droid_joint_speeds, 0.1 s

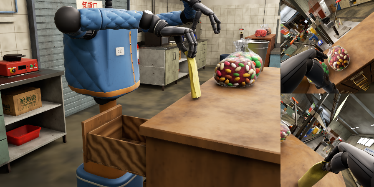R joints 102 60 -97 121 34 -63 77, 574 -252 1202, 46 0 -89, 89 0 46, 0, tips 17 37 125, 24 51 125, 6 50 126, -13 48 121. L joints 98 29 -67 105 65 -102 67, 515 107 1274, 0 0 -100, -100 0 0, 96, tips 17 13 122, 29 -106 123, 6 -107 125, -18 -107 121. Torso joints 457. Camera 919 -1270 1328, -47 85 -25, 88 48 -1

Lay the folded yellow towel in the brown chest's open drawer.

[0.08, 0.53, 0.05, 0.00, 0.35, 0.33, -0.54, 1.00, 0.000, 0.000, 0.000, 0.000, 0.000, 0.000, 0.000, 0.000, 0.000, 0.000, 0.000, 0.000, 0.00, 0.00, 0.00, 0.00, 0.00, 0.00, 0.00, 0.00, 0.000, 0.000, 0.000, 0.000, 0.000, 0.000, 0.000, 0.000, 0.000, 0.000, 0.000, 0.000, 0.000]
